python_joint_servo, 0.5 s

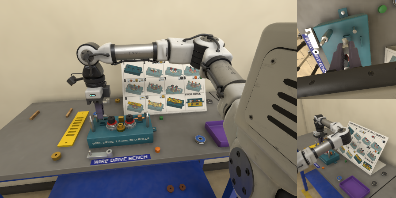R joints 13 104 -88 102 -75 88 -1, 622 318 101, -2 2 -100, 100 0 -2, 11. Torso joints 605. Base. Camera 143 184 412, 88 -9 -47, -11 -99 -1
arm.servo_j([0.232, 1.808, -1.534, 1.788, -1.309, 1.536, -0.017])
arm.gripper.move(0.011)
torso.move(0.605)
base.move(0.000, 0.000, 0.000)

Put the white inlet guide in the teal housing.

arm.servo_j([0.272, 1.729, -1.529, 1.766, -1.276, 1.496, -0.078])
arm.gripper.move(0.000)
